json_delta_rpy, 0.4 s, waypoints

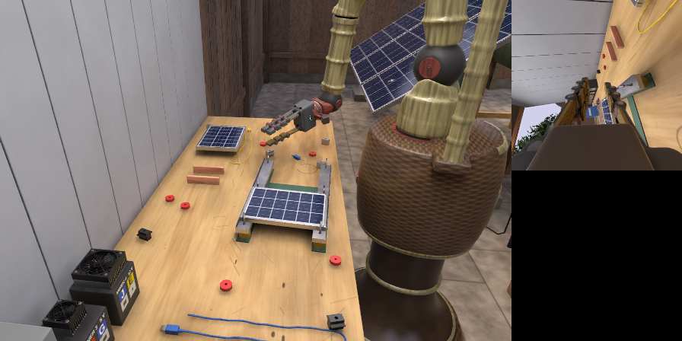R 477 90 128, 50 84 -22, -12 -18 -98, 33. Base. Camera 136 1117 584, 32 -82 -47, -93 -36 -1

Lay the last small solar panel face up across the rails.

{"arm": {"position": {"x": 71.8, "y": -93.3, "z": -1.5}, "rotation": {"roll": -2.4, "pitch": 1.5, "yaw": -26.7}}, "base": {"forward": 0.1, "left": 0.2, "turn_left": 0.0}}
